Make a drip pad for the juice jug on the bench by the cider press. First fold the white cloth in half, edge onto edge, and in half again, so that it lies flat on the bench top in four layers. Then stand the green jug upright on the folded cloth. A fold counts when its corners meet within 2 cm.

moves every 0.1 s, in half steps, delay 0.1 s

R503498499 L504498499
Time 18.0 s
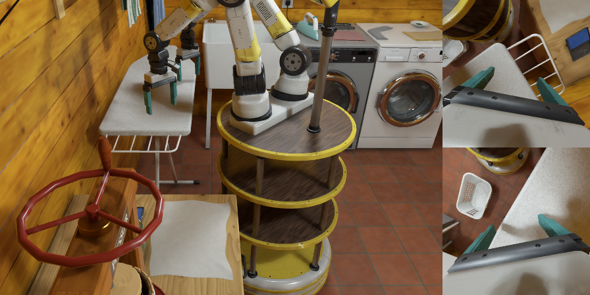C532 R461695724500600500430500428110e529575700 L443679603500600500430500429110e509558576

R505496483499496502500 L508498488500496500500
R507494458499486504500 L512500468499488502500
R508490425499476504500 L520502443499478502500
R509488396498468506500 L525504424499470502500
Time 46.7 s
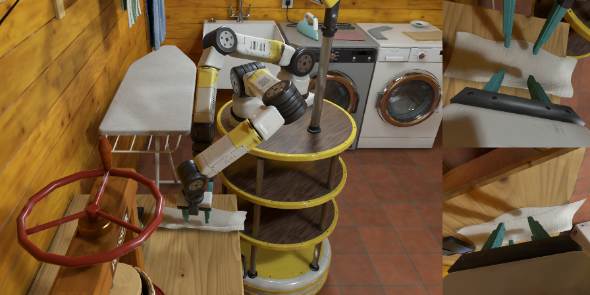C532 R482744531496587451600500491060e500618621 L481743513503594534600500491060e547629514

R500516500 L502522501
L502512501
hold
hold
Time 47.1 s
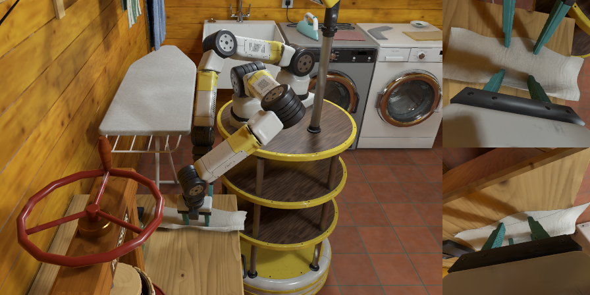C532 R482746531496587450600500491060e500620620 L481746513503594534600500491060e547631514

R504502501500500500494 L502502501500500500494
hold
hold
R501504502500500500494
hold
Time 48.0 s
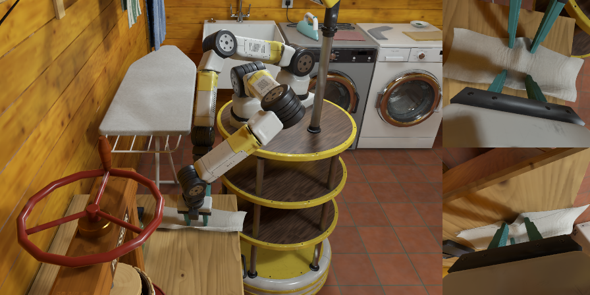C532 R482746531496586450600500491036e500620620 L481746513503594534600500491042e547631514

R503504503502500501494 L502502501500500500494
hold
R501504502500500500494 L504502501500500500494
hold
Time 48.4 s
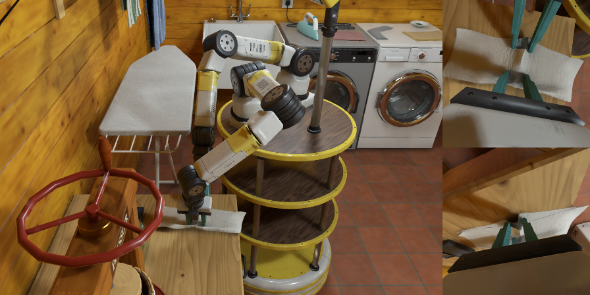C532 R482746531495586450600500491024e500620620 L481746513503594534600500491031e547631514

R501504502500500500494 L501502502500500500494
hold
R503504503502500501494 L502502501500500500494
hold
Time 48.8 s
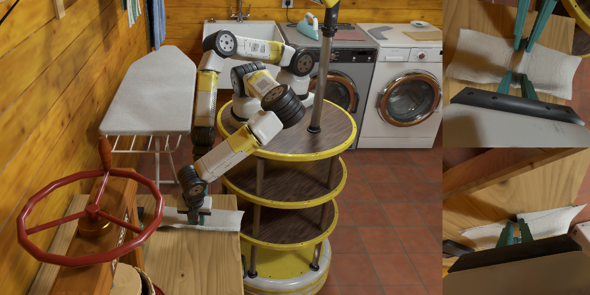C532 R482746530495586450600500491013e500620619 L481746513503594534600500491020e547631514

R501504502501500498496 L504502501500500500494
hold
R501504502500500500497 L503502503500498500495
hold
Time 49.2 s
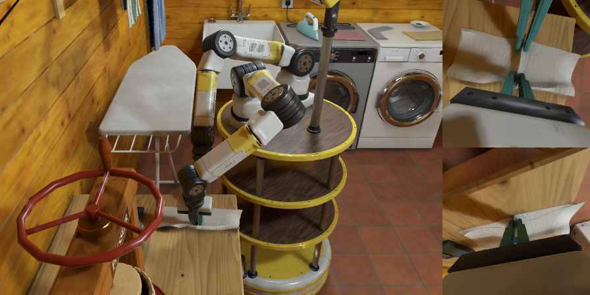C532 R482746530496586450600500491003e500620620 L481746513503594534600500492009e547631514

R503504503502500501497 L502502501500500500497
hold
L502504501500500500497
R503504503500500500504
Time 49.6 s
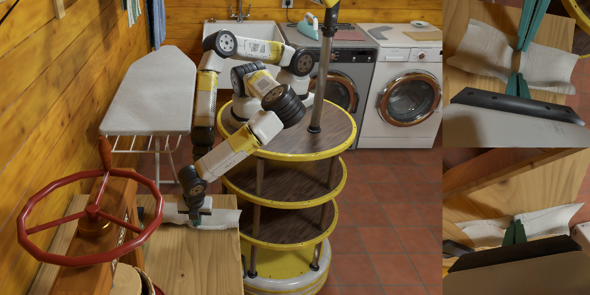C532 R482746530496586450600500491002e500620620 L481746513503594534600500492003e547631514

hold
L501502502500500500504
hold
hold
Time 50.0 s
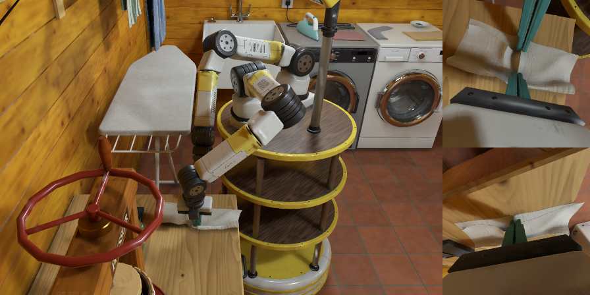C532 R482746530495586450600500491002e500620620 L481746513503594534600500492003e547631514

hold
L502502501
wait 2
R497478503 L496476501
R491448503 L489448501
R485424502 L485426502
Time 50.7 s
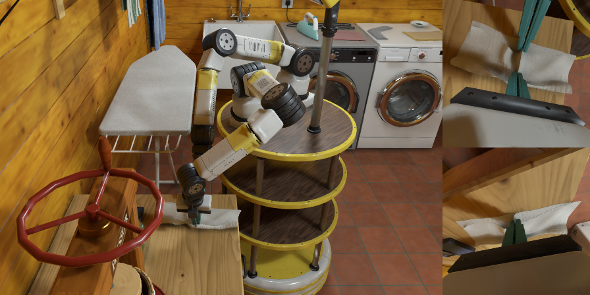C532 R481743531495586450600500491002e500619621 L480743513503594534600500492002e547630514

R480414502 L479416500
R470412503 L470412501
R460418507 L460416507
R449426509 L449424509e469472505
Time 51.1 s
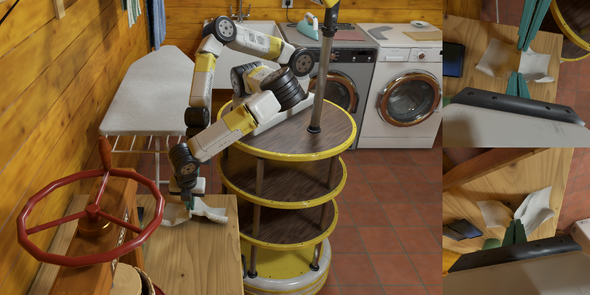C532 R476725531495586450600500491002e500610629 L474725513503594534600500492002e545619517

R442430511 L443432510
R438434512 L438436512
R438440512 L438438512
R448450511 L446450511
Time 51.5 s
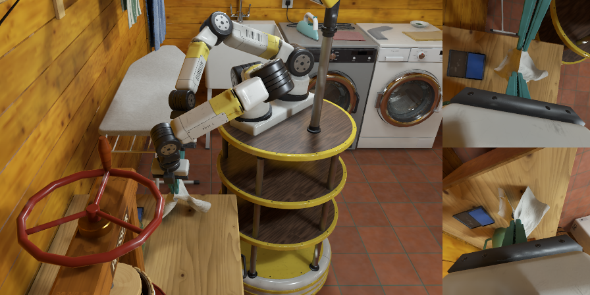C532 R462710533496587450600500491002e497609638 L461710516503594534600500492002e538612518

R462462509 L460462509
R480478504 L480478504
R495492503
hold
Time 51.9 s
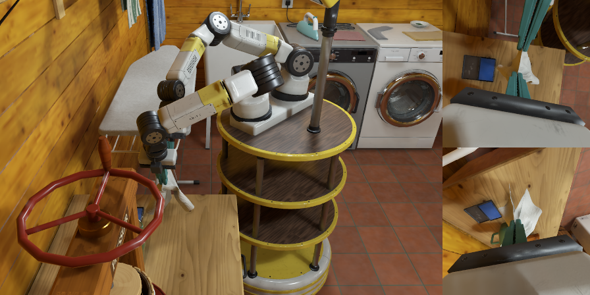C532 R455703535496586450600500491002e495610641 L454703517503594534600500492002e531609519

hold
hold
hold
hold
